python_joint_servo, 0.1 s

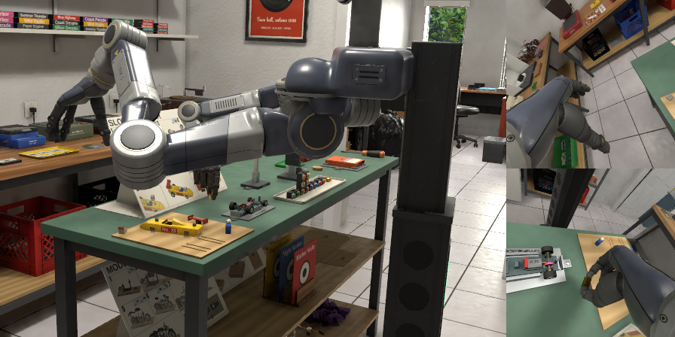R joints 41 89 -105 60 128 -95 -114, 470 -248 68, -5 -7 -100, -67 74 -2, 9, tips 15 28 124, 16 61 125, 7 44 65, -10 41 58, -21 40 52. L joints 32 83 -52 86 52 -99 37, 585 176 276, 0 0 -100, -100 0 0, 96, tips 15 12 123, 21 -106 124, 4 -106 125, -13 -107 122, -28 -104 102. Torso joints 588. Base. Camera -180 1237 499, 33 -92 -21, -94 -34 4
right.servo_j([0.711, 1.557, -1.837, 1.051, 2.235, -1.664, -1.991])
right.gripper.move(0.009)
right.move_thumb(0.015, 0.028, 0.124)
right.move_index(0.016, 0.061, 0.125)
right.move_middle(0.007, 0.044, 0.065)
right.move_ring(-0.010, 0.041, 0.058)
right.move_little(-0.021, 0.040, 0.052)
left.servo_j([0.561, 1.457, -0.915, 1.501, 0.907, -1.723, 0.647])
left.gripper.move(0.096)
left.move_thumb(0.015, 0.012, 0.123)
left.move_index(0.021, -0.106, 0.124)
left.move_middle(0.004, -0.106, 0.125)
left.move_ring(-0.013, -0.107, 0.122)
left.move_little(-0.028, -0.104, 0.102)
torso.move(0.588)
base.move(0.000, 0.000, 0.000)

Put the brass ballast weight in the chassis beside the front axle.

right.servo_j([0.747, 1.585, -1.873, 1.113, 2.160, -1.743, -2.119])
right.gripper.move(0.000)
right.move_thumb(0.016, 0.039, 0.121)
right.move_index(0.017, 0.052, 0.123)
right.move_middle(0.007, 0.045, 0.064)
right.move_ring(-0.011, 0.042, 0.057)
right.move_little(-0.021, 0.041, 0.051)
left.servo_j([0.561, 1.459, -0.914, 1.501, 0.908, -1.725, 0.647])
